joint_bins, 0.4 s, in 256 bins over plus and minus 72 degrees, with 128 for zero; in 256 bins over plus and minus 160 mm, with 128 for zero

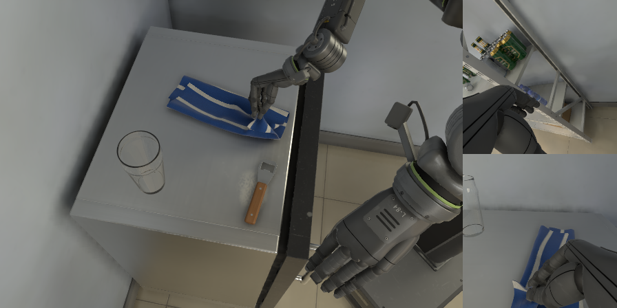R joints 72 103 -98 132 26 -53 137, 413 -435 70, 50 29 -82, 39 -92 -9, 0, tips 12 30 105, 17 41 105, 4 39 106, -10 38 102, -24 40 92. L joints 131 1 -115 75 -79 67 -109, 565 -72 319, 0 0 -100, -100 0 0, 81, tips 13 10 103, 18 -89 104, 3 -90 105, -11 -90 102, -24 -88 86. Torso joints 741. Camera 758 -43 775, -29 -41 -87, -83 56 1

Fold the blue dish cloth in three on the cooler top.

134 137 105 126 90 148 160 0 128 128 128 128 128 128 128 128 128 128 128 128 128 128 128 128 128 128 128 128 128 128 255 128 128 128 128 128 128 128 128 128 128 128 128 128 128 128 128
